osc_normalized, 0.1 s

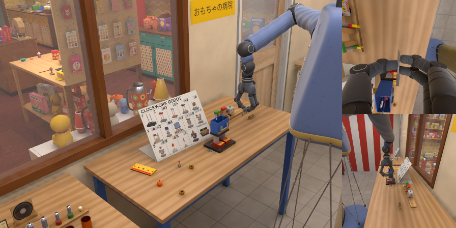R 479 -394 175, 1 -1 -100, -95 32 -1, 0, tips 0 -13 158, 15 10 160, -15 10 160. Base. Camera 20 1373 1000, 43 -80 -42, -89 -46 -5

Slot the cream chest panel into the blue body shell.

[0.027, 0.170, 0.064, 0.000, 0.000, 0.000, 1.00, 0.000, 0.000, 0.000, 0.000, 0.000, 0.000, 0.000, 0.000, 0.000, 0.000, 0.000, 0.000]
